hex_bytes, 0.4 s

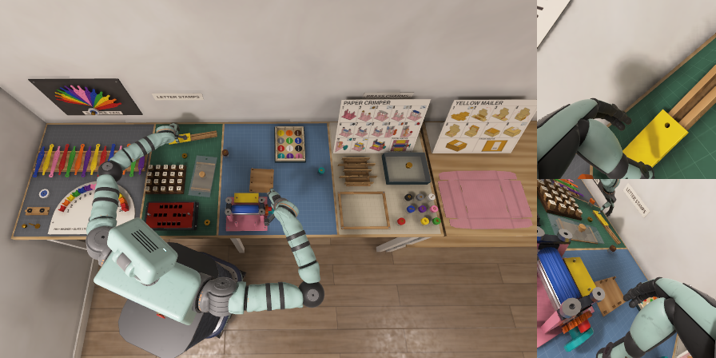R 26 1222 368, 0 100 0, -32 0 95, 69, tips 13 -1 105, 20 80 105, 5 80 105. L -475 1368 783, 0 100 0, 19 0 -98, 59, tips 12 -3 105, 20 -75 106, 6 -76 105. Base. Camera 1420, 0 93 37, 100 0 0

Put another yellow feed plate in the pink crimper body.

80080080080080080024D8008008008008008008008008008067FE94981080181A41E800800800800800800800800800800800800
